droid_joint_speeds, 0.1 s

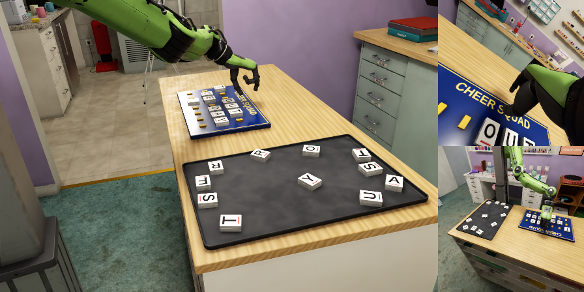R joints 19 48 49 -68 82, 395 -711 942, -2 -14 -99, -15 -98 15, 21, tips 15 21 124, 15 72 125, 6 43 74, -10 40 66. Torso joints 850. Base. Camera -622 -252 1344, 83 -28 -48, -35 -93 -7

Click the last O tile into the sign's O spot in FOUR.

[-0.40, 0.28, -0.34, 1.10, 0.10, 0.75, 0.000, 0.000, 0.000, 0.000, 0.000, 0.000, 0.000, 0.000, 0.000, 0.000, 0.000, 0.000, 0.000, 0.000, 0.000, 0.00]
